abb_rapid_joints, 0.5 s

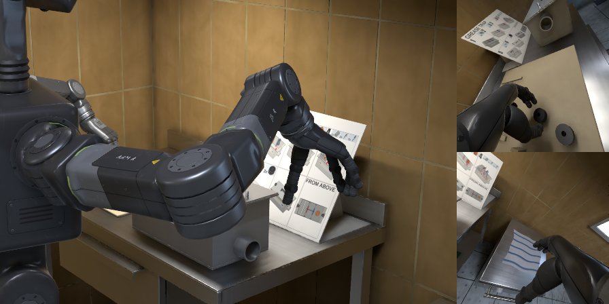R joints 122 77 -102 120 80 -76 44, 427 -332 275, 0 0 -100, 100 0 0, 96, tips 15 -12 123, 21 106 124, 4 106 125, -13 107 122, -28 104 102. L joints 77 79 -96 48 141 -72 -94, 384 629 55, 0 -1 -100, -66 75 0, 42, tips 14 -19 124, 24 -76 125, 6 -75 125, -10 -40 66, -21 -39 60. Torso joints 323. Base. Camera -317 -1337 723, 47 83 -29, 87 -49 1
T_ROB_R: MoveAbsJ [122.4,77.0,-101.7,119.8,80.1,-75.8,44.2], vmax, fine, tool0;
T_ROB_R: g_MoveTo 96.0;
T_ROB_R: Set_thumb [15.0,-12.0,123.1];
T_ROB_R: Set_index [21.1,105.6,124.2];
T_ROB_R: Set_middle [4.0,106.3,125.3];
T_ROB_R: Set_ring [-12.5,106.7,121.6];
T_ROB_R: Set_little [-28.1,104.4,102.2];
T_ROB_L: MoveAbsJ [76.9,79.3,-95.7,47.7,140.5,-72.4,-93.5], vmax, fine, tool0;
T_ROB_L: g_MoveTo 41.8;
T_ROB_L: Set_thumb [14.4,-18.6,124.1];
T_ROB_L: Set_index [24.0,-75.5,124.9];
T_ROB_L: Set_middle [6.4,-75.3,125.0];
T_ROB_L: Set_ring [-10.1,-40.1,65.9];
T_ROB_L: Set_little [-21.2,-38.8,59.8];
Set_torso [322.9];
Set_base [0.0,0.0,0.0];

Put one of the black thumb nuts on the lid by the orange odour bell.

T_ROB_R: Set_thumb [14.9,-12.0,123.1];
T_ROB_L: MoveAbsJ [76.8,79.1,-95.6,47.8,140.3,-72.1,-93.3], vmax, fine, tool0;
T_ROB_L: g_MoveTo 42.1;
T_ROB_L: Set_thumb [14.6,-18.4,124.1];
T_ROB_L: Set_index [23.9,-75.6,124.9];
T_ROB_L: Set_middle [6.3,-75.5,124.9];
T_ROB_L: Set_ring [-10.1,-40.2,65.4];
T_ROB_L: Set_little [-21.0,-38.7,59.8];
Set_base [0.1,-0.1,0.0];
